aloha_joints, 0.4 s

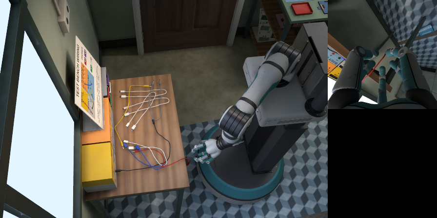R joints -46 87 118 33 -65 -70, 388 159 733, 71 1 -71, -2 100 0, 39, tips 0 -27 147, 26 -9 147, 16 22 147, -16 22 147, -26 -8 147. Torso joints 849. Base. Camera 628 781 2360, -5 -49 -87, -99 11 0
[-0.798, 1.525, 2.062, 0.580, -1.137, -1.229, 0.24, 0.000, -0.027, 0.147, 0.026, -0.009, 0.147, 0.016, 0.022, 0.147, -0.016, 0.022, 0.147, -0.026, -0.008, 0.147, 0.849, 0.000, 0.000, 0.000]

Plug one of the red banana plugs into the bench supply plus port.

[-0.770, 1.555, 2.024, 0.540, -1.152, -1.150, 0.25, 0.000, -0.027, 0.147, 0.026, -0.009, 0.147, 0.016, 0.022, 0.147, -0.016, 0.023, 0.147, -0.026, -0.009, 0.147, 0.849, 0.000, 0.000, 0.000]
